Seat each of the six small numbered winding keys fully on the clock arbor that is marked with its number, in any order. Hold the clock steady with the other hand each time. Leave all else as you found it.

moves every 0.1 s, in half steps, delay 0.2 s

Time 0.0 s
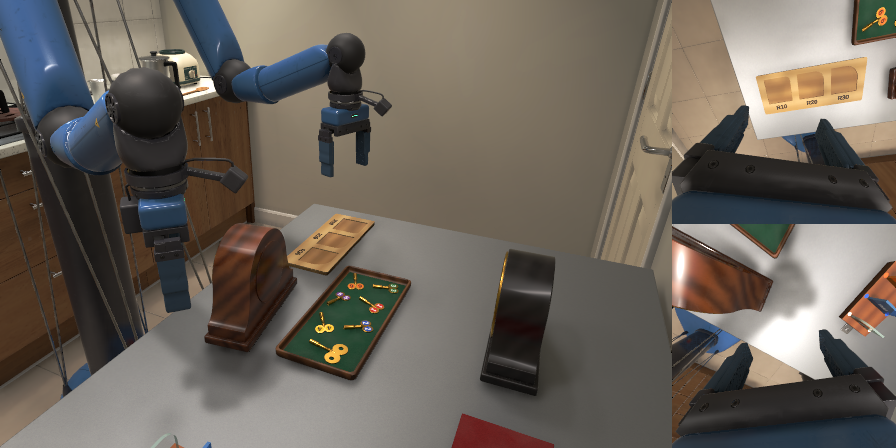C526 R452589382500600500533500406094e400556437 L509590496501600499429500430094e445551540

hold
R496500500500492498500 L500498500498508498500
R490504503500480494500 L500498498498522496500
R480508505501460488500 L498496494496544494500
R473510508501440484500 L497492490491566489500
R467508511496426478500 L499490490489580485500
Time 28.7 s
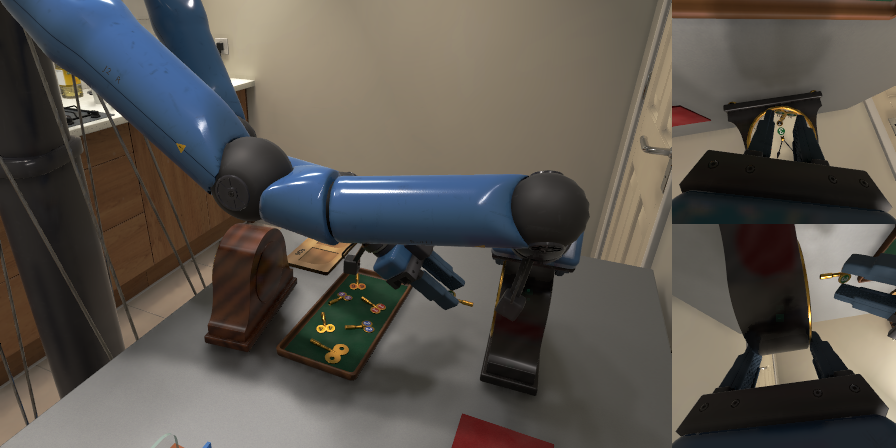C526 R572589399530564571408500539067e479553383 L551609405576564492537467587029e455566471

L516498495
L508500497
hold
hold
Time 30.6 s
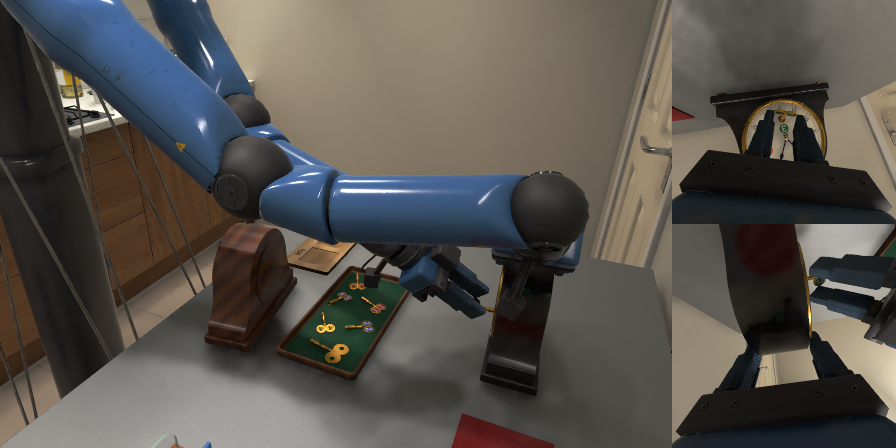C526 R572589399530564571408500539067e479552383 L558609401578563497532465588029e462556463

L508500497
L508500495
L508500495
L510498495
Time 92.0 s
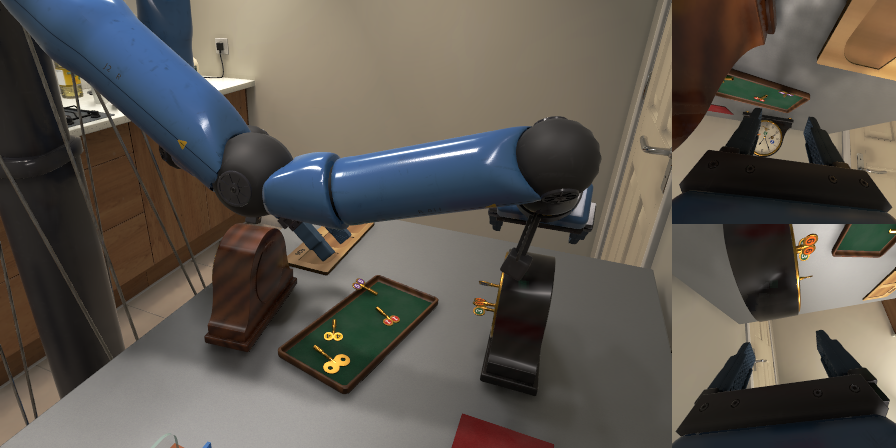C526 R572576399530564570408500539086e480551383 L507606436565570470542500591060e419584513

L531528488505502512500
L510524495502500506500
L500516500
L498510500
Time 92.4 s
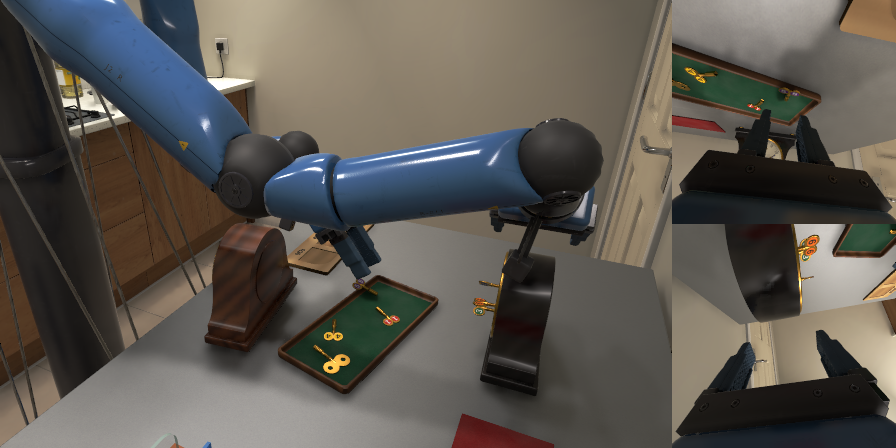C526 R572576398530564570408500539086e480551383 L519613430553581473545500589037e432582501

hold
hold
hold
L494508502508502505500
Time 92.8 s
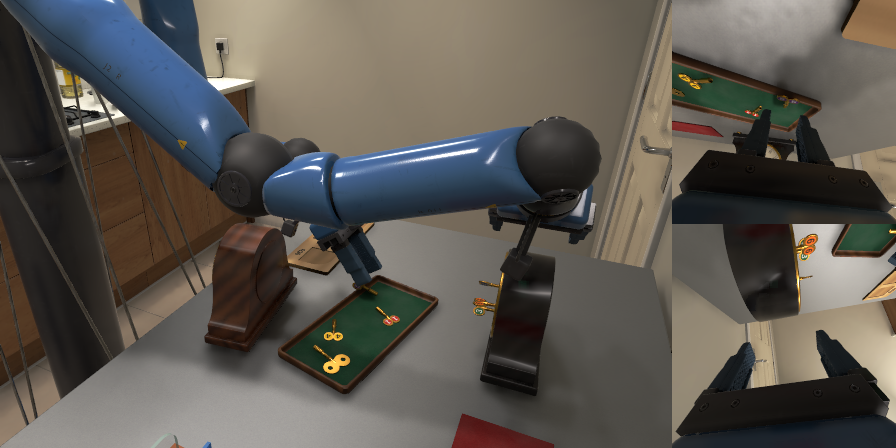C526 R572576399530564570408500539086e480551383 L519616430552581474544500590037e432582500

L488516505517502511500
L490516505515502509500
L494516502510502505500
L496510500
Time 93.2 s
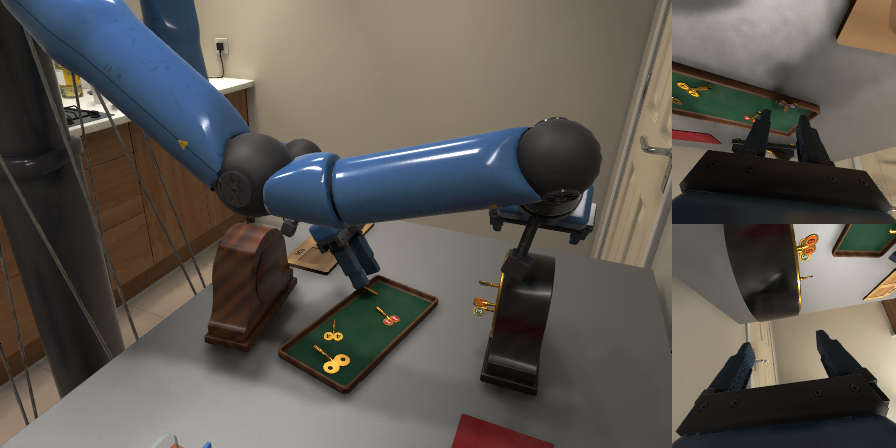C526 R572576399530564570408500539086e480551383 L518617431549585479545496589037e433582499

hold
hold
L498500502500500500488
hold
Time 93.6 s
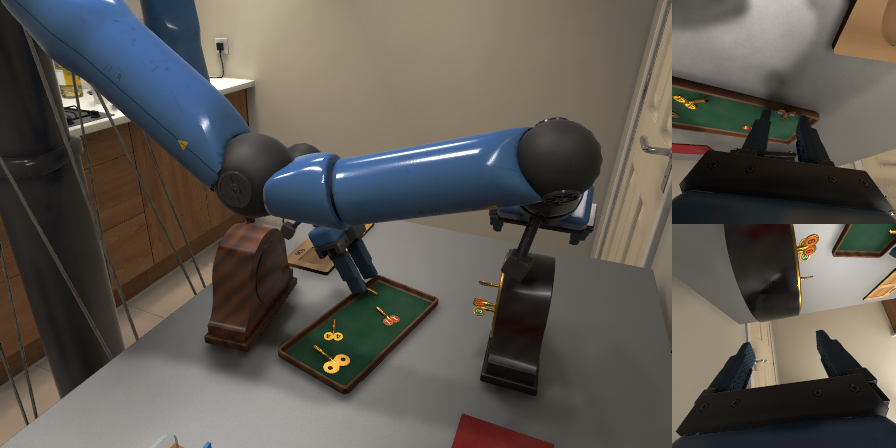C526 R572576399530564570408500539086e480551383 L517620431547587482546493589037e434582498

hold
hold
hold
L500498500
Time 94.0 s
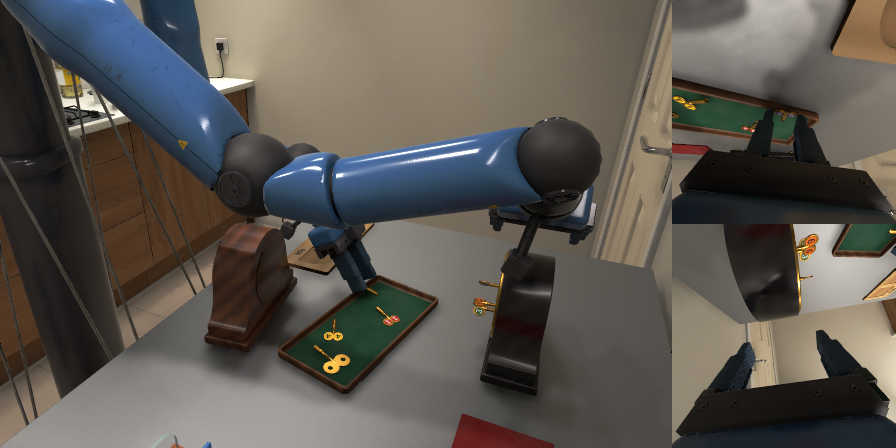C526 R572576399530564570408500539086e480551383 L517620431547587482546493589029e434582498

L500496500
L500486500500500500494
L500476500
L500472500
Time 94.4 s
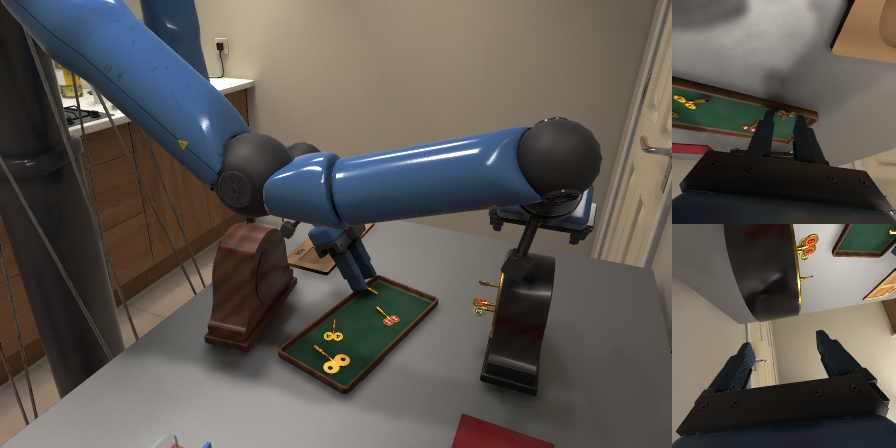C526 R572576399530564570408500539086e480551383 L517619431546587482546493589029e434582498

L500472500
L500482500
hold
hold
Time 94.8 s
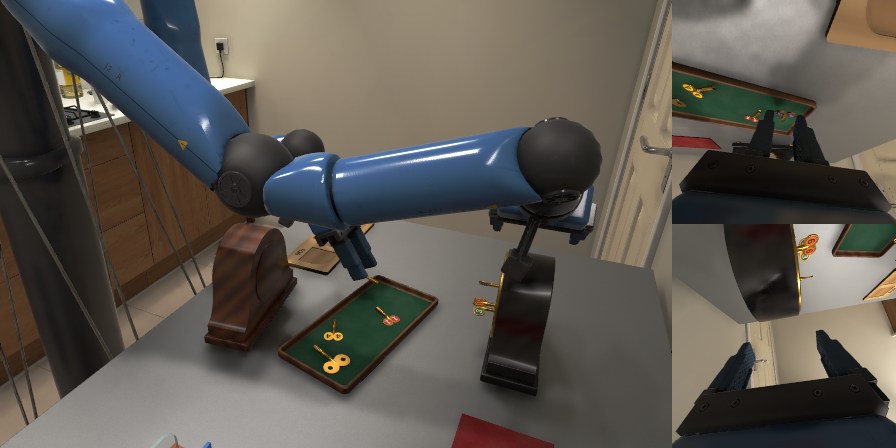C526 R572576399530564571408500539086e480551383 L517613431547587482546493589029e435581497

R491494515 L500484498500500500490
R480490534500500500508 L500464498
R464486559 L500438500
R450480582 L498416502
